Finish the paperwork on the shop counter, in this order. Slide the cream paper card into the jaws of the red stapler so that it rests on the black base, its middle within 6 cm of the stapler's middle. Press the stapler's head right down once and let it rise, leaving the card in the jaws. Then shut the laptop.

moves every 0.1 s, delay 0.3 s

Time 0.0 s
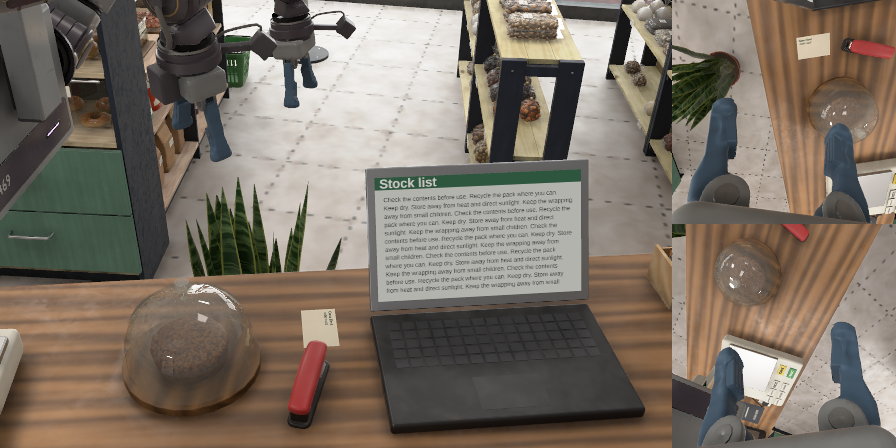C533 R463608455501599510562507422072e412554418 L488634544511599494469498405072e431565573

hold
B504501500
B515502501
B529505503
B543507504
B554509504
B561510505
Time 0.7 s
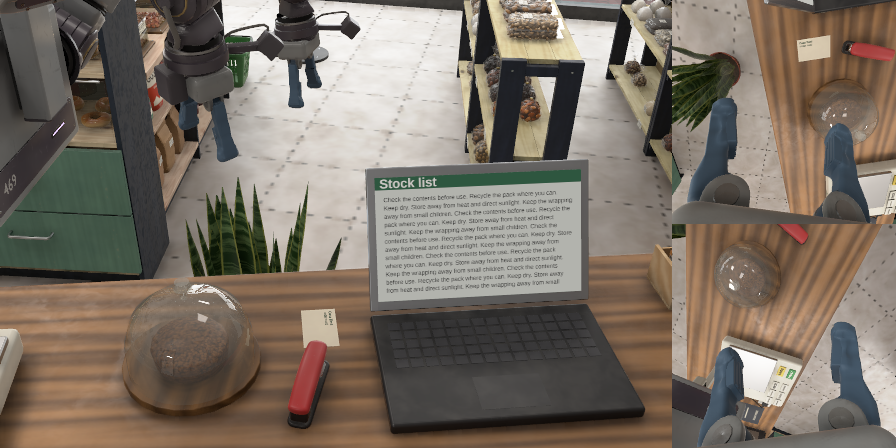C533 R466608455501599510562507422072e414554418 L492634544511599494469498405072e433565573

B562511505
B560510505
B554509504
B544507504
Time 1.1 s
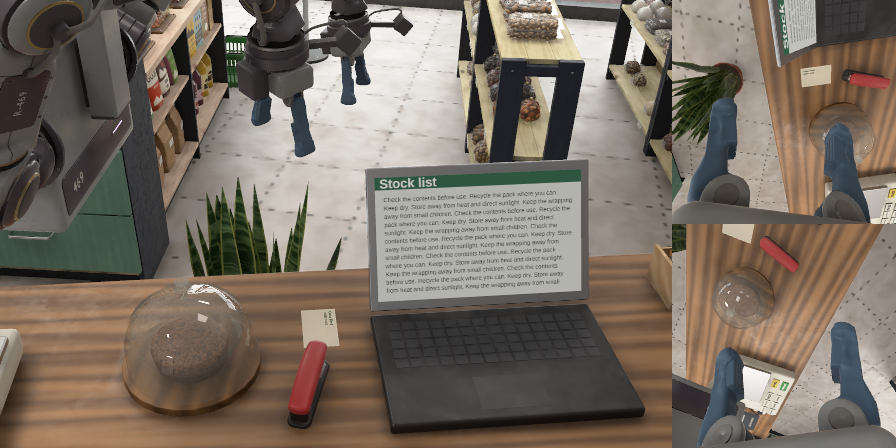C533 R490608458501599510563507423072e436554420 L514634547511599494470498405072e453565575

B531505503
B516503501
hold
hold
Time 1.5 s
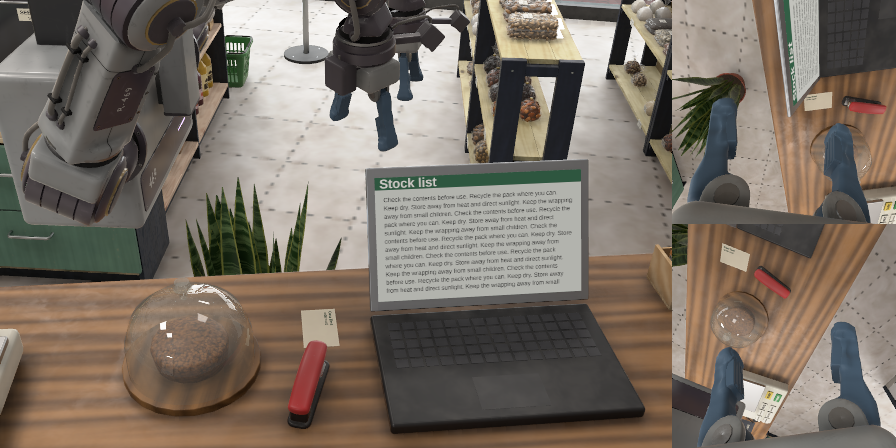C533 R512608461501599510564507424072e460554423 L535634551511599494471498404072e475565578

hold
hold
hold
L497508493499504498500
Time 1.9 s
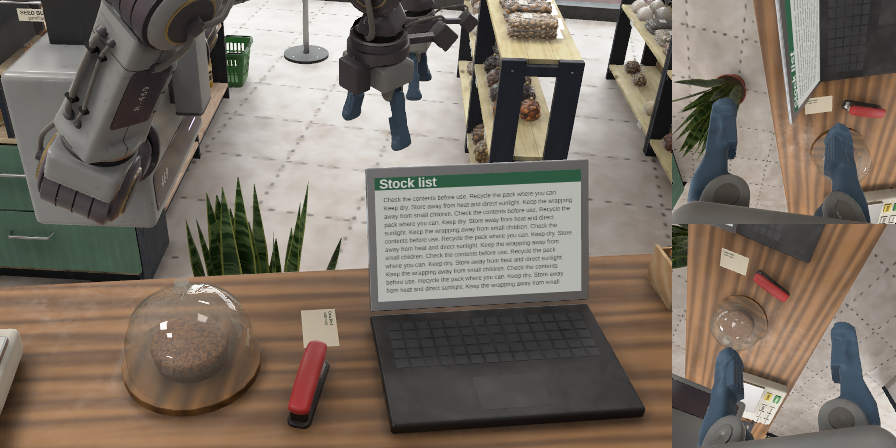C533 R514608461501599510564507424072e464554423 L537634551511599494471498404072e479565579

L493517484498508496500
L487528474496513493500
L483535467495517491500
L480541463494519490500
L479543461493520490500
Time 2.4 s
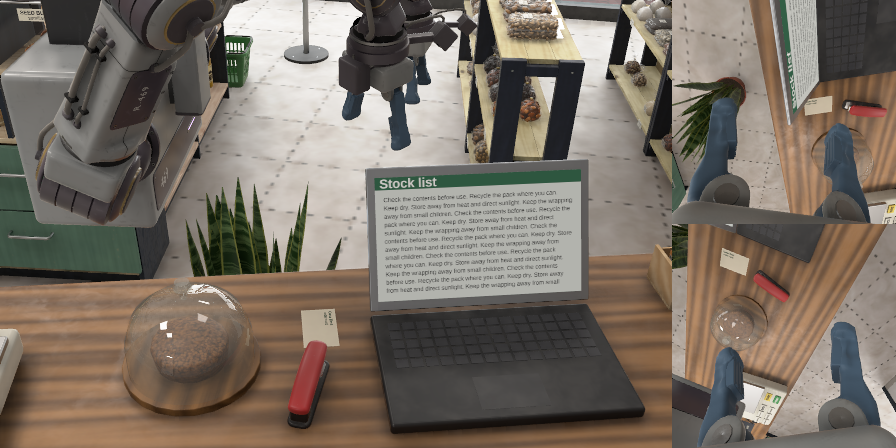C533 R514608461501599510564507424072e464554423 L536637549513599493467498405072e479565580

L477545462492520490500
L476546464492520491500
L475547466491520491500
L475548467491520491500
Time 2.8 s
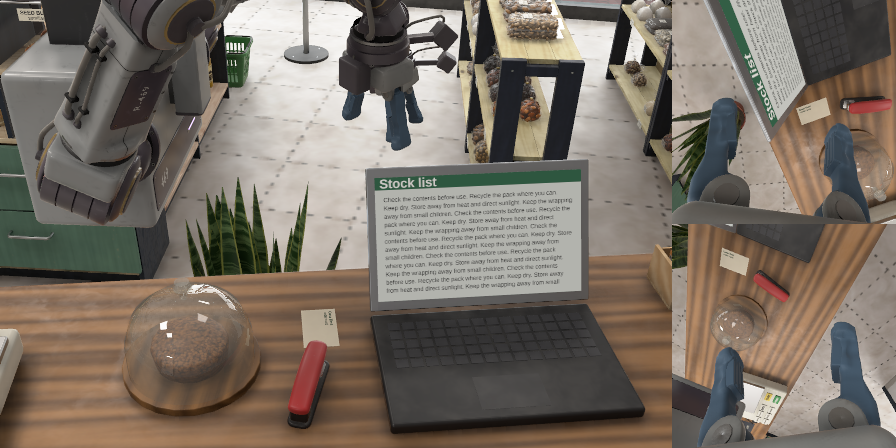C533 R514608461501599510564507424072e464554423 L530650537521596484448497414072e481570584

L474549470490520491500
L474550472490520492500
L473552476490520492500
L473553479490521492500
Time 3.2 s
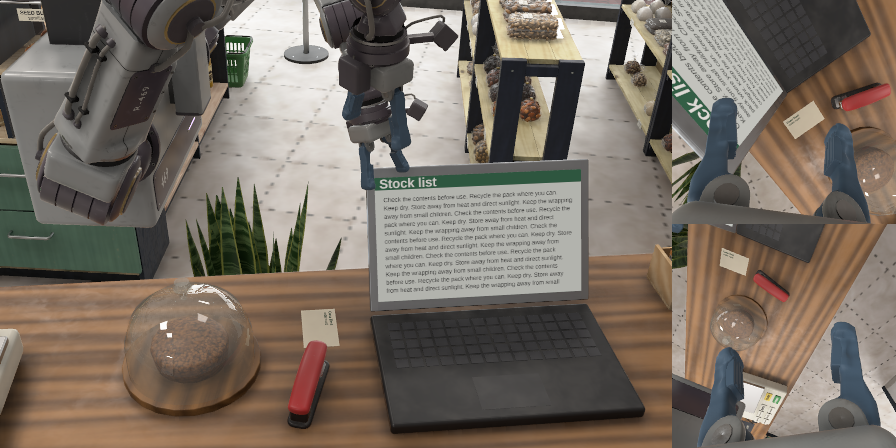C533 R514608461501599510564507424072e464554423 L522666525526592469429496429072e487579585

L473554483489520493500
L473555486489520493500
L473557491489520494500
L473558495489520494500
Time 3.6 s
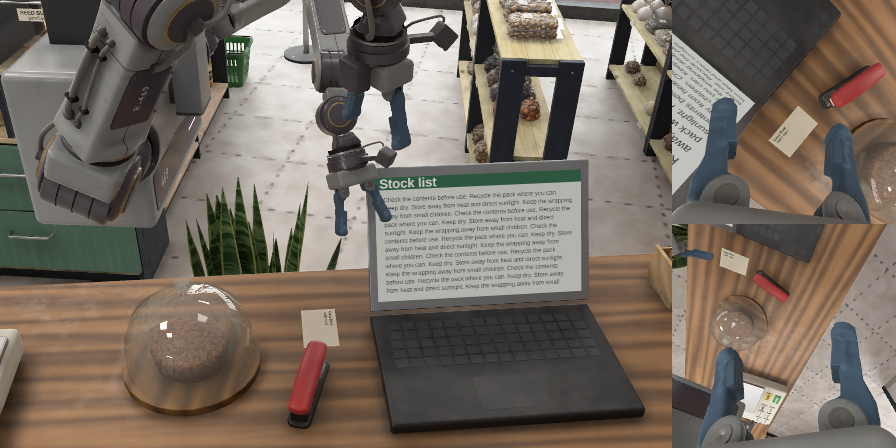C533 R514608461501599510564507424072e464554423 L513683516524585453414496449072e494594585

L474557500489519494500
L475553504489518495500
L480543506491515496500
L485532506493511497500
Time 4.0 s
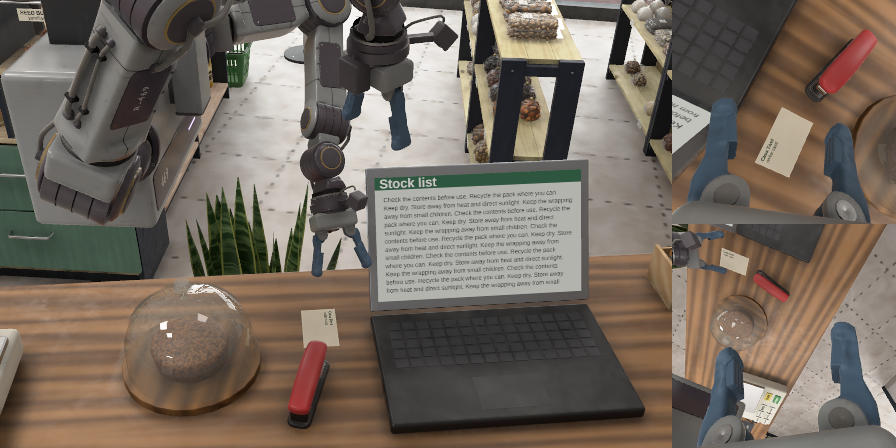C533 R514608461501599510564507424072e464554423 L504702512517577438404497470072e496613586

L492519504
L496509502498503499500
hold
hold
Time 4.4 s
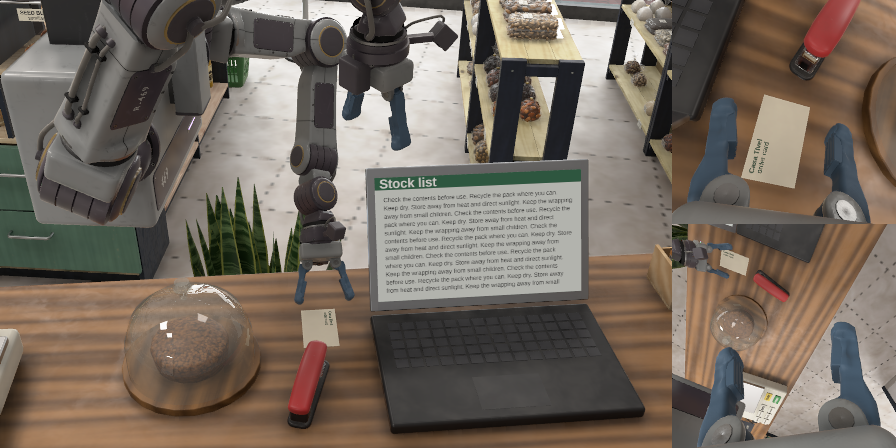C533 R514608461501599510564507424072e464554423 L497717513508568428401500488072e494628584

hold
L500506494500500501464
L500512488
L499517483
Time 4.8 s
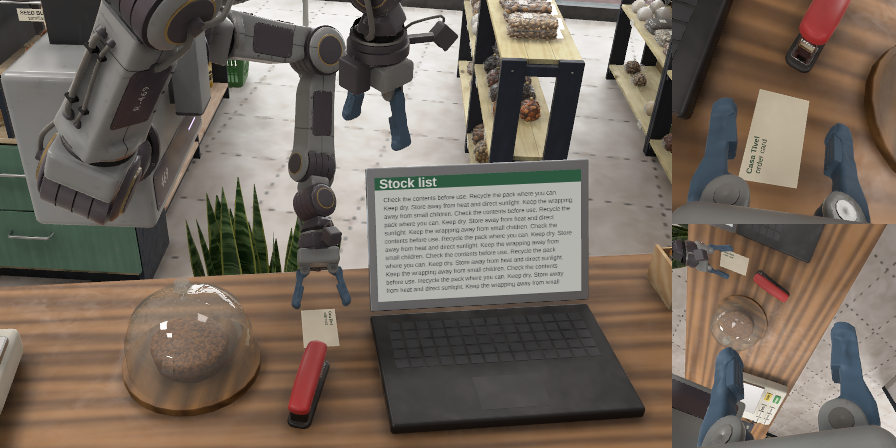C533 R514608461501599510564507424072e464554423 L496720513507567426400501491072e493630584

L499517483
L499516486
L500514490
L500511494
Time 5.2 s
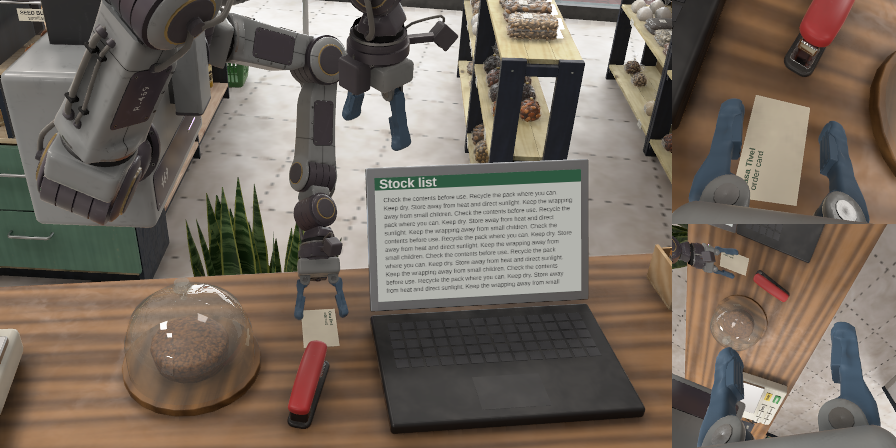C533 R514608461501599510564507424072e464554423 L496724509506567426400500491058e494633581

L500509498
L500508499
L500508500
hold
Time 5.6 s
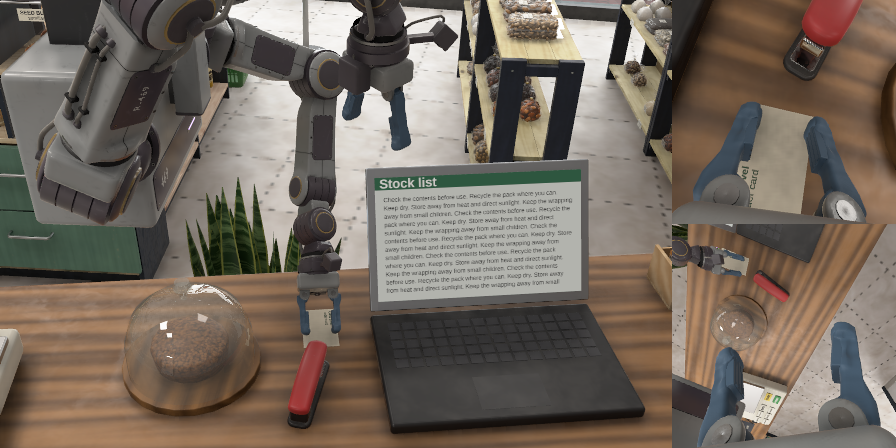C533 R514608461501599510564507424072e464554423 L496728506506567426400499491036e494638577

hold
hold
hold
L500501500
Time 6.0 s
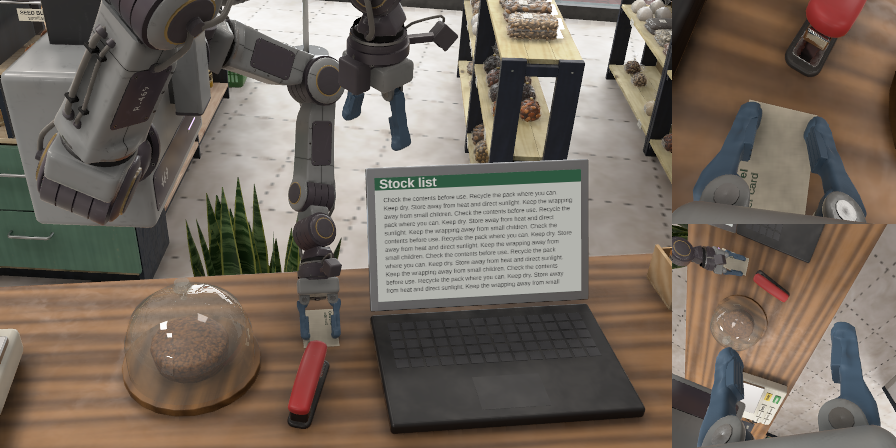C533 R514608461501599510564507424072e464554423 L496731506506567426400500491036e493640575

L500503500
L500504500
L500500500
hold
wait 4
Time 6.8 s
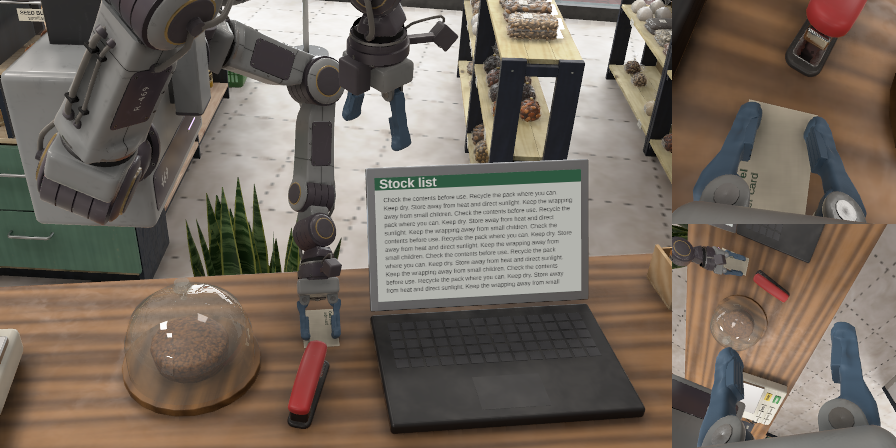C533 R514608461501599510564507424072e464554423 L496731506507567426400500491036e493640575

L499502501
L499504504
L498504515
L497504528501500500500
L495504541
L495504546
L494504548
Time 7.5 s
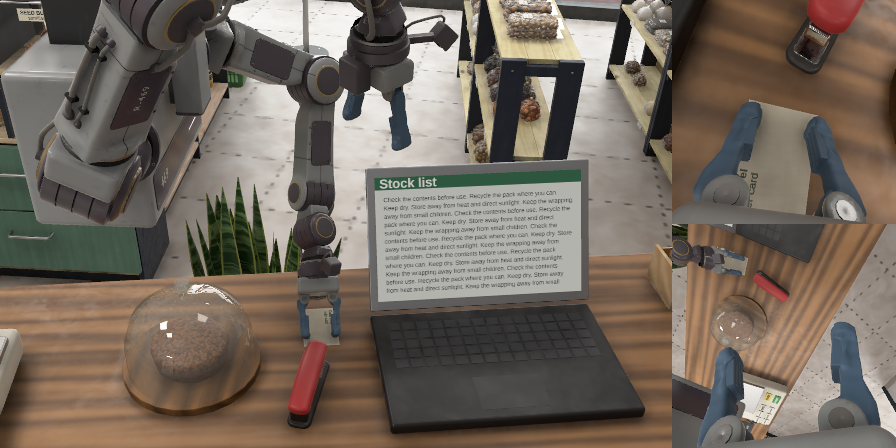C533 R514608461501599510564507424072e464554423 L495731508507566425400500491036e493640576

L494504549
L494504549
L495504548
L495504546
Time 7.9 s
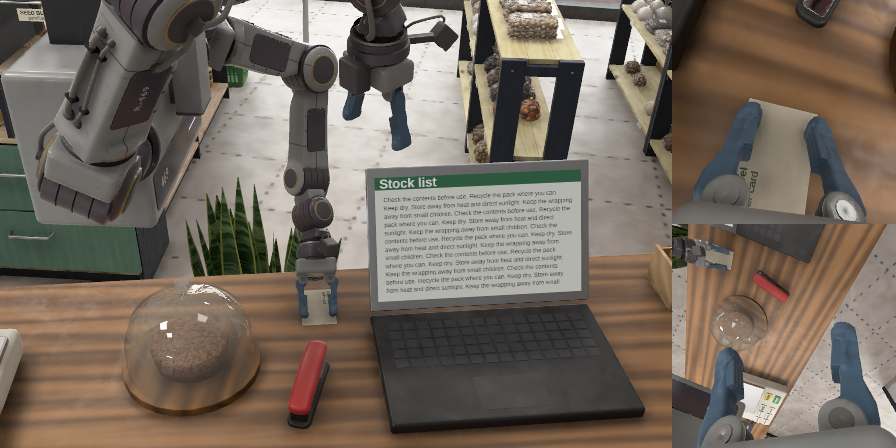C533 R514608461501599510564507424072e464554423 L494731523507566426400500491036e490638584

L495504542
L496504533
L497504523
L497504515
